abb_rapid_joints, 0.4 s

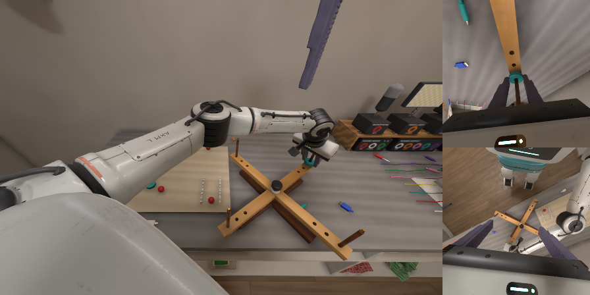R joints 149 1 -110 62 150 -105 58, 372 7 474, 0 0 -100, 0 100 0, 128. L joints 87 3 -96 48 76 -57 32, 707 0 94, 47 -16 -87, 32 95 0, 38. Torso joints 349. Base. Head 36 40. Camera 139 49 528, 62 44 -64, 58 -81 0
T_ROB_R: MoveAbsJ [149.3,1.4,-109.8,62.4,149.6,-105.2,58.4], vmax, fine, tool0;
T_ROB_R: g_MoveTo 128.0;
T_ROB_L: MoveAbsJ [86.5,3.0,-95.8,48.0,75.8,-57.0,32.1], vmax, fine, tool0;
T_ROB_L: g_MoveTo 38.2;
Set_torso [349.4];
Set_base [0.0,0.0,0.0];
Set_head [35.5,40.1];

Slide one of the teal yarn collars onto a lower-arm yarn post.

T_ROB_L: MoveAbsJ [85.6,3.0,-96.0,47.9,75.1,-56.2,32.4], vmax, fine, tool0;
T_ROB_L: g_MoveTo 1.2;
Set_base [0.1,0.0,0.0];
